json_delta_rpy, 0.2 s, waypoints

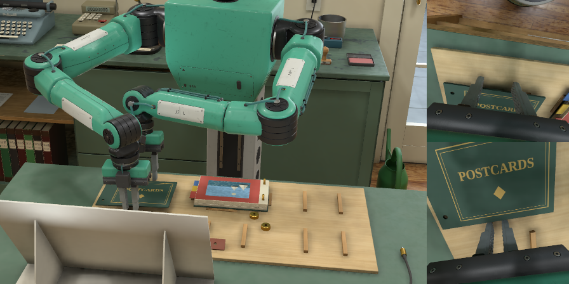R 638 -76 26, -1 6 -100, -16 99 6, 15. L 487 -101 27, 18 9 -98, -15 99 7, 50. Base. Camera 1910 500 915, -86 -24 -45, -28 96 2

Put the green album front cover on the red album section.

{"right": {"position": {"x": -3.5, "y": -0.9, "z": -2.4}}, "left": {"position": {"x": 3.5, "y": 0.6, "z": -2.1}, "rotation": {"roll": -0.1, "pitch": 0.1, "yaw": 0.0}}, "base": {"forward": 0.1, "left": -0.1, "turn_left": 0.0}}
